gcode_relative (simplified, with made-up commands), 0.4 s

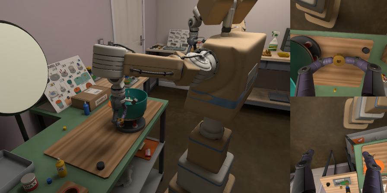R 317 -349 1156, 0 0 -100, 0 100 0, 126, tips 0 -74 146, 0 74 147. L 308 379 1009, 0 0 -100, -35 94 -1, 24, tips 0 21 130, 0 -19 131. Base. Camera -223 863 1495, 56 -70 -45, -79 -62 -1

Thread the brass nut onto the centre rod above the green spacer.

T1 G91 G1 X0.2 Y-0.4 Z-0.1
T2 G91 G1 X28.5 Y-47.8 Z55.0 A0.0 B0.1 C12.3 S9.0
